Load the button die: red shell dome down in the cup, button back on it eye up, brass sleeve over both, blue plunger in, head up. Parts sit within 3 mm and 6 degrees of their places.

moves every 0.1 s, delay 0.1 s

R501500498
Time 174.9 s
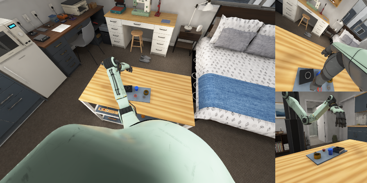C558 R470665394500600500552500586115t519487648i527625649m505626650r484626645e488647292

Rm500498500
Ri497500500m500477498r500488501
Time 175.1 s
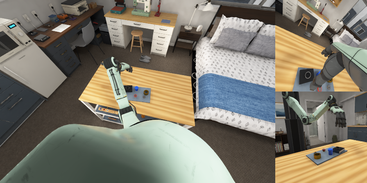C558 R470665394500600500552500586115t519487648i527625649m505626650r484626645e488647292

Ri495500500m501448482r500451492
R500499498i493500499m502435455r502429465
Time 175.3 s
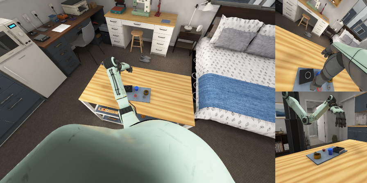C558 R470665394500600500552500586113t519487648i526625649m505612649r484619646e488647292

Rm502452449r503438437
Rm502478463r503470443
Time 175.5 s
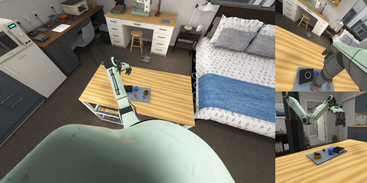C558 R470665394500600500552500585087t519487648i521623649m506564620r484564626e488647292

Rm501495485
Rm501498492r500500491
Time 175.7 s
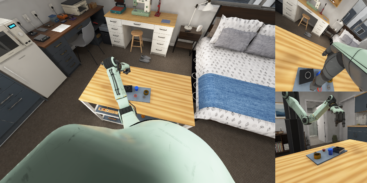C558 R470665394500600500552500585081t520487647i520621650m508553597r486548584e488647292

Ri499500500m500500494r500500498
R502501497500501500500t500503501i500497500
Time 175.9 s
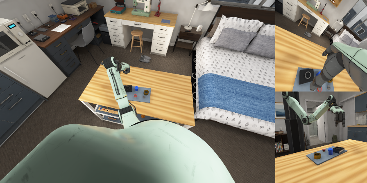C558 R470665394500600500552500586081t520487647i520621650m508553593r486548580e488647292

R503503495500503500500t500507501i500494500m500500498
R506506493500505500500t500510501i500491500
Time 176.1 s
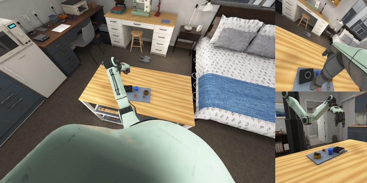C558 R470665394500600500553500585078t520488648i520618650m508553590r486548580e488647292

R508508491500505500500t500511501i500491500
R511512489500504500500t500511500i500490500
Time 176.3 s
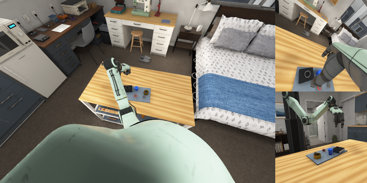C558 R472666392500600500556500583068t520496649i520612650m508553590r486548580e489648291

R514515486500504500500t500511500i500489498
R516517485500505500500t500510500i500489492
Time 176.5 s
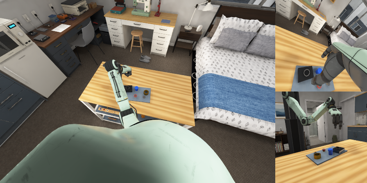C558 R474669390500600500559500581058t520502649i520606650m508553590r486548580e490650289

R516517484500505500500t500508497i501489486
R516517484500505499500t500509491i502491483
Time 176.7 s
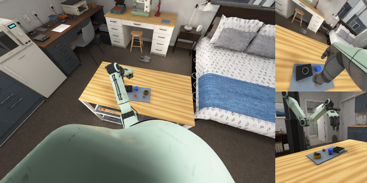C558 R477673387500600500562500579048t520508649i520597645m508553590r486548580e492652286

R515518485500505499500t501510485i502491488
R515518485500505500500t502510483i501497494
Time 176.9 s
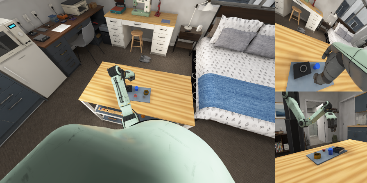C558 R481677384500600500565500576038t520515644i521591634m508553590r486548580e493654283

R515518485500504500500t501505490i500497499
R515518485500504500500t501505494i500499500
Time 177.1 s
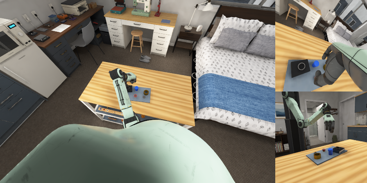C558 R484681381500600500567500574030t522521633i522588631m508553590r486548580e495656279

R515519485500505500500t499500501i500499500
R515519486499505500500t500504500i501495498m500500498r500500498
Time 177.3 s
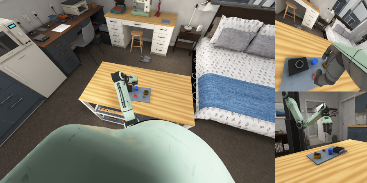C558 R487685378500600500570500572028t522523630i522587631m508553590r486548580e497658276

R514519486500505499500t500499499i500500499m499500500r501500500
R513520486500505499500t501501499m500500501
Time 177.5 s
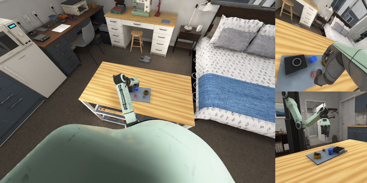C558 R491689376500600499572501569026t521524631i522585630m508553589r486548579e499660273

R513521487500505500500t500503498i500497499m500500499r500500499
R513521488500504500500t500500499i500501501m500500501r499500500
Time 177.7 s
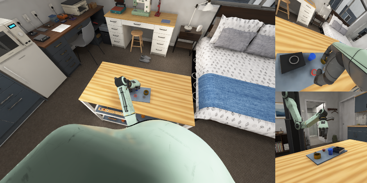C558 R493693373501600499575500566027t522524630i522586630m508552590r487548580e500661269

R512522488500504500500t500502499i500500501
R509521490500505500500t500500499i499503501m500500501r500500501
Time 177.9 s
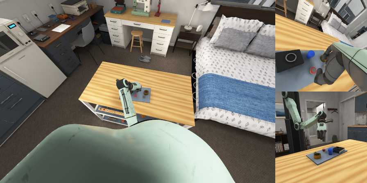C558 R496698371500600499577500564024t522525629i523585630m508552589r486548579e502663266

R506519492500505500500i500501500
R504515495500504500500
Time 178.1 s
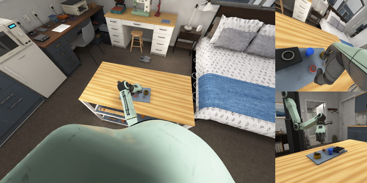C558 R498703369500600499580501561025t522526629i522586630m508552590r486548579e502663264

R502510497500503500500
R501506498500502499500
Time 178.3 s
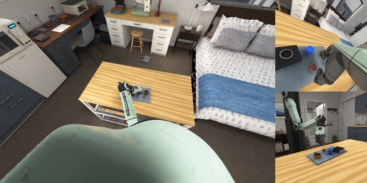C558 R499706368500600499581501558025t522526628i522587630m508553590r487548580e503664263

hold
hold
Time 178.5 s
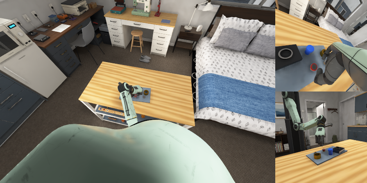C558 R499707368501600499582500557025t522526628i522587630m508553590r487548580e503664263

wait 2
R501500498
R501500497
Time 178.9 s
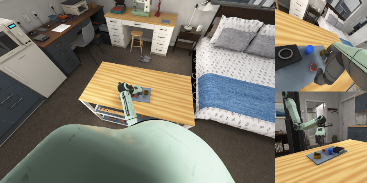C558 R499707368501600499582500557025t522526628i522587630m508553590r487548580e503664264

hold
hold
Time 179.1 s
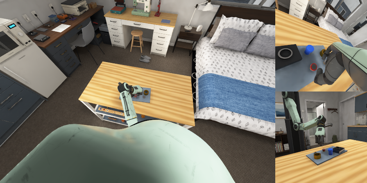C558 R499707368501600499582500557025t522526628i522587630m508553590r487548580e503664263

R500501499
R498507500t501501500
R495514502t500502500i500498499m500500499r500500499
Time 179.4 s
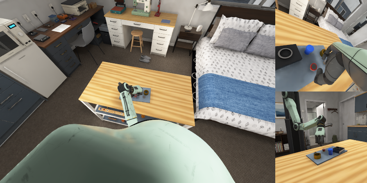C558 R499707368501600499582500557025t522526628i522587630m508553590r487548580e503664263

R496518501t500501500i500499500m500500499r500500501
R498517499m500499500r500501500
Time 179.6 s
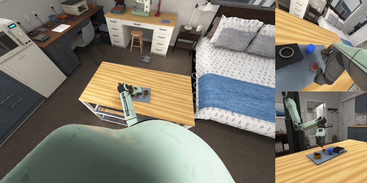C558 R498710368501600498582500557024t522527628i522586630m508553590r487548579e502663264

R500514498t500502500i500498500m500500498r500500499
R500511498t500500501i500500501m500500501r500500499
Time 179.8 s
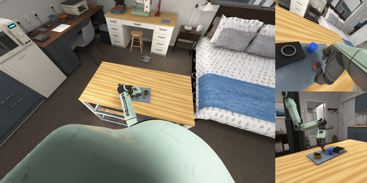C558 R497714368501600498582500557023t522527628i522586630m508552589r487548580e502663264

R501508498t500502500i500498500m500500499r500500499
R501505499t500501500i500499500m500500501r500500501
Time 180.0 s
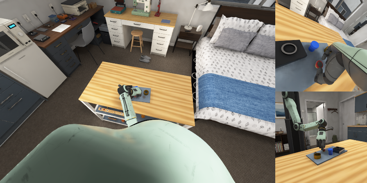C558 R497716369501600498582500557021t522528628i522585630m508552588r487548579e502663264

R500502499i500499500
Rm500500501
